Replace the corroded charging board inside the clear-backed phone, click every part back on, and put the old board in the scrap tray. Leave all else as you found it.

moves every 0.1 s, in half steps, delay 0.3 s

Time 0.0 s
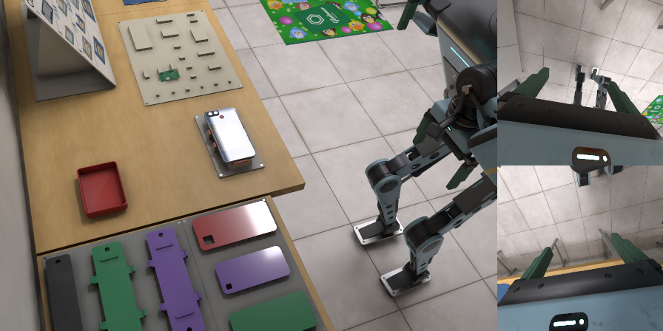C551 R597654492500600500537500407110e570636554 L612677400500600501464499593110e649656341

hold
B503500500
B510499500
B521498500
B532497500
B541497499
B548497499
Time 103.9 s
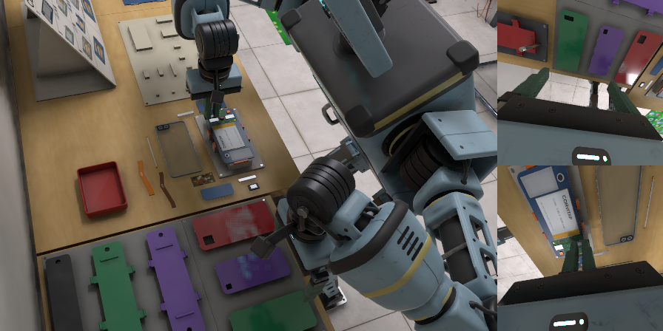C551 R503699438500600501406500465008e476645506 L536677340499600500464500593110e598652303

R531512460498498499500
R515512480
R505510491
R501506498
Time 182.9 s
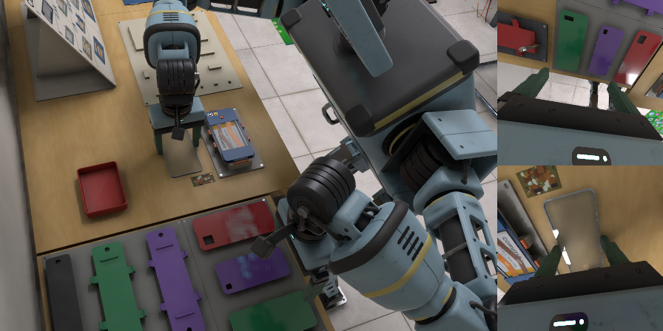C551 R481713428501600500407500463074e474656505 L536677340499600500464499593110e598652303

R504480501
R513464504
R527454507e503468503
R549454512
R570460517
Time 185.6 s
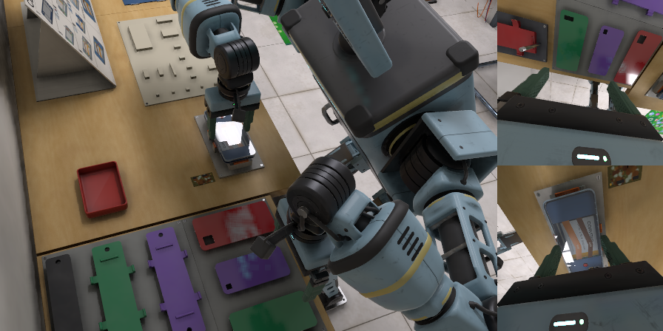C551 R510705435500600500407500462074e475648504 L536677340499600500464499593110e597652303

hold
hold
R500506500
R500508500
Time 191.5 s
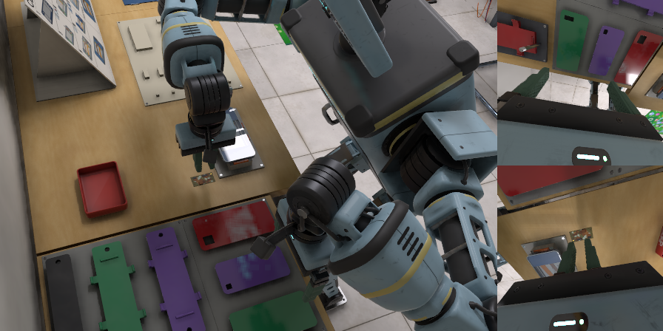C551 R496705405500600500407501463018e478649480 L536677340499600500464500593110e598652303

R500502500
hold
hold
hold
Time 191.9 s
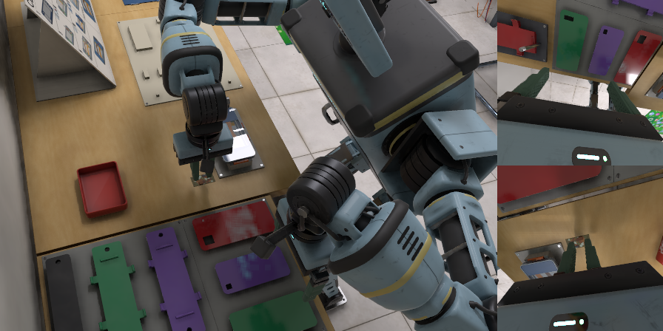C551 R496707405500600500407500463018e478650480 L536677340499600500464499593110e598652303

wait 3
R498512499
R496524499
R496526499
R498520499
R500512500
hold
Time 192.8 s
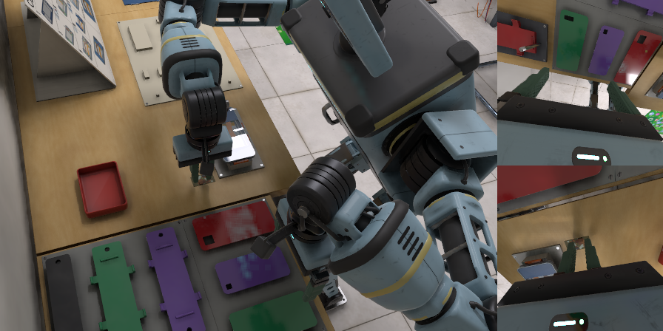C551 R496710404500600500407500463018e478653480 L536677340499600500464499593110e598652303

R500502500
R500502500500500500489
hold
hold
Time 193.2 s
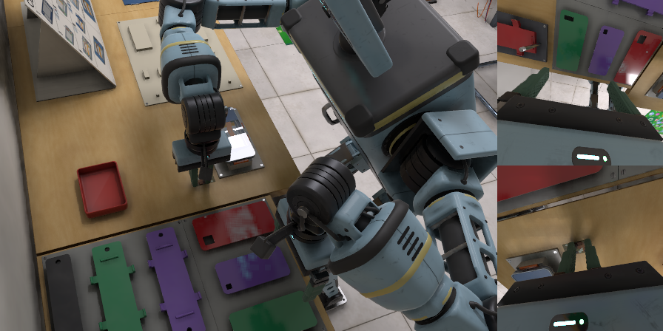C551 R495713404500600500407500463018e478654479 L536677340499600500464499593110e598652303

hold
hold
R500500500500500500497
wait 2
R496486499
R488474498
R470464494499502502500
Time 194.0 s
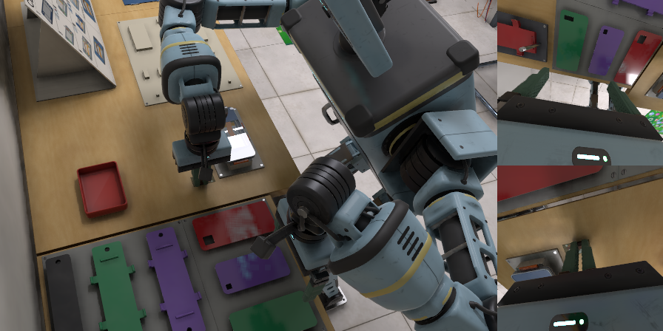C551 R495713404500600500407500463008e478654479 L536677340499600500464499593110e598652303

R451462490
R426464481499500502500
R406472479
R398480476499500502500
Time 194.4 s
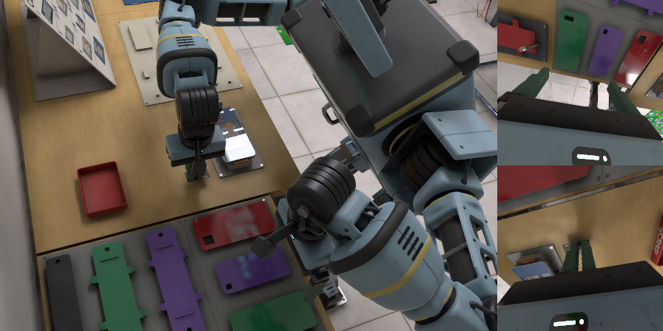C551 R487705402499600500407499463008e478650480 L536677340499600500464499593110e598652303

R396488475499500504500
R396494475
R398500476
R410508480499500504500
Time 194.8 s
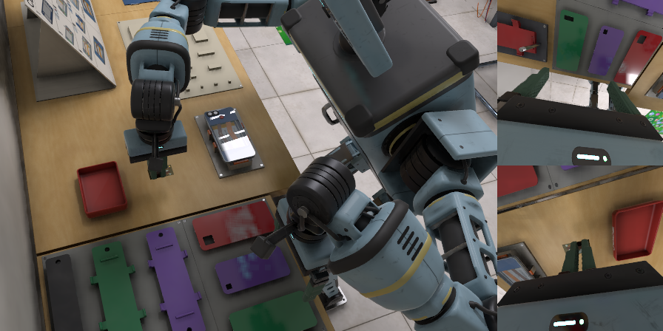C551 R464701397498600499407498463008e480650474 L536677340499600500464500593110e598652303

R424514483
R449516487
R475516494
R489512496
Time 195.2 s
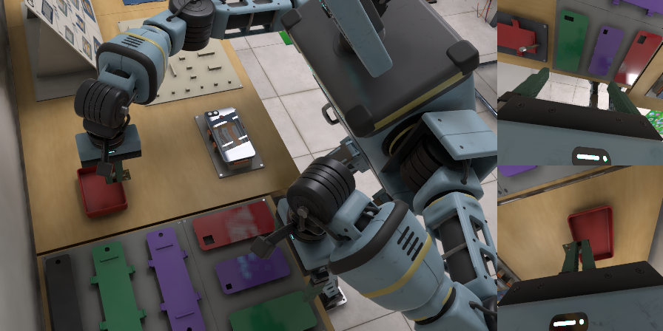C551 R446702393497600499407497463008e485652462 L536677340499600500464500593110e598652303

hold
R498502499499500502500
R500502500
hold
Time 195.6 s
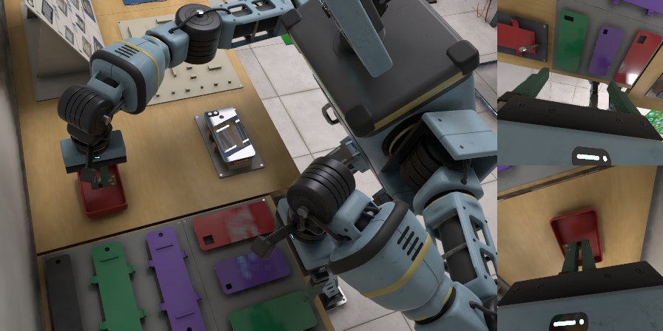C551 R444704392496600499407496463008e488654458 L536677340499600500464499593110e598652303

hold
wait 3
R500510500
R498522499
R498526499
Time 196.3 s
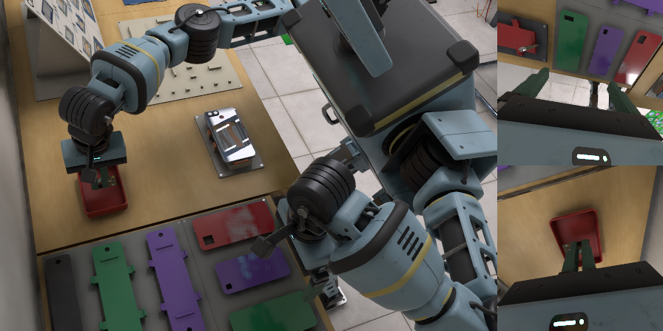C551 R444705392495600498407495463008e487654458 L536677340499600500464499593110e598652303

R500524500497500501500
R500516500
R500510500500500500500
R501506498
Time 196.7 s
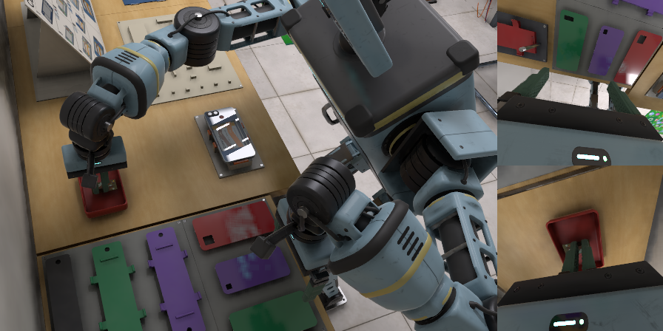C551 R444710392495600498407495463008e486656459 L536677340499600500464499593110e598652303

R501506498
hold
hold
hold
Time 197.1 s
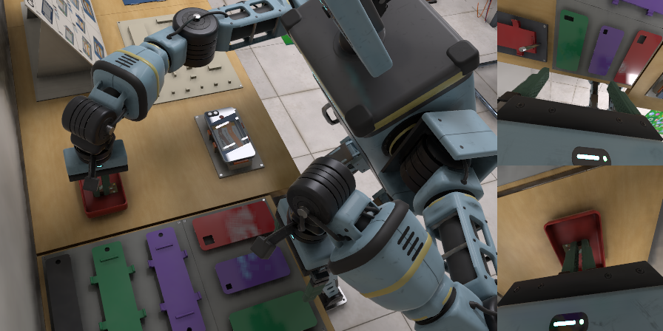C551 R444711392495600498407495463008e486657459 L536677340499600500464499593110e598652303

R500500500
R500502500
hold
hold
R500500500500500500510
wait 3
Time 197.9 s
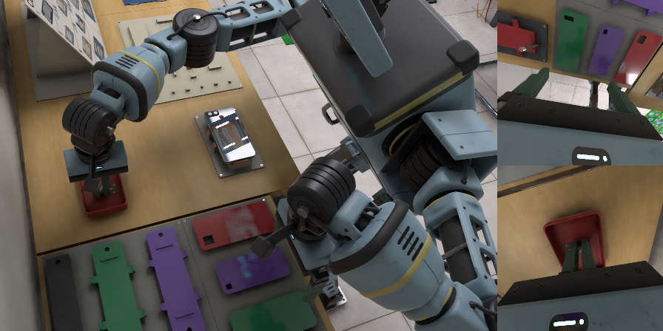C551 R444712392495600498407495463015e486657459 L536677340499600500464499593110e598652303

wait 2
R500496500
R499486502
R501472503
R508454507501500498500
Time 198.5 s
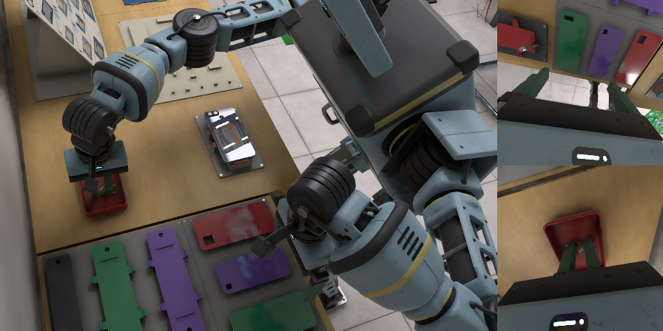C551 R444711392495600498407495463018e486657459 L536677340499600500464499593110e598652303

R517438512501500496532
R532428525501500496500
R548424539501500496500
R560430552
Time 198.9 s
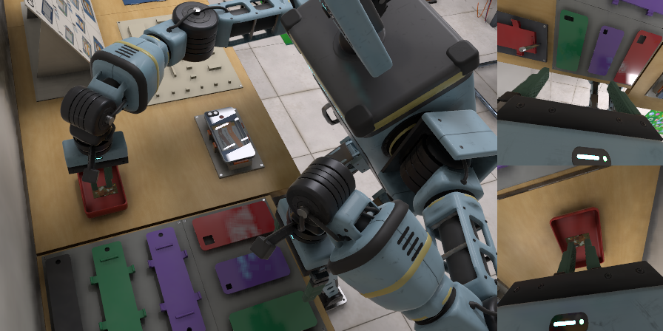C551 R446700394497600498407496463030e486652461 L536677340499600500464499593110e598652303

R567444557501500496500e479458581
R566460554e483470568
R560472548504500495500e490484556
R547482537
